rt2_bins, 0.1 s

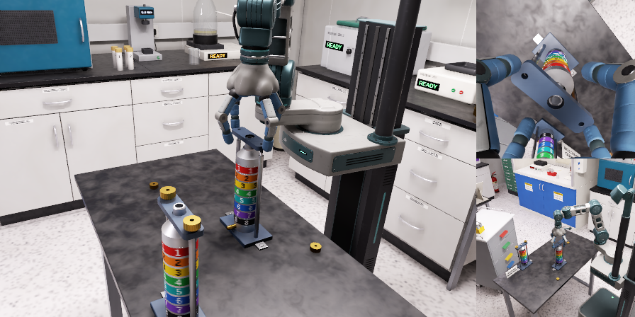R 438 260 261, 0 0 -100, -11 99 0, 117, tips 0 -67 157, 55 0 157, 0 69 157, -53 0 157. Base. Camera 801 999 573, -38 -83 -42, -92 40 4

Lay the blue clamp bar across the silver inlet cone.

0 128 128 125 128 128 128 93 128 132 128 123 128 127 127 122 127 134 128 127 128 128 128
